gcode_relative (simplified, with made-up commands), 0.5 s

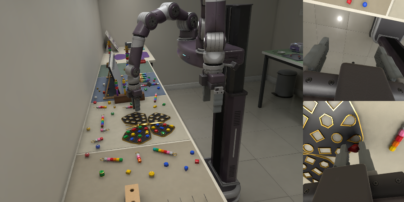R 426 26 42, -1 -1 -100, 37 -93 1, 23. L 163 492 240, 0 0 -100, 0 -100 0, 94. Base. Camera 470 1239 599, -10 -91 -40, -99 14 -6

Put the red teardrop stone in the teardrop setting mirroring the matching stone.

T1 G91 G1 X3.1 Y0.5 Z-2.7 A0.0 B0.0 C0.0 S19.7
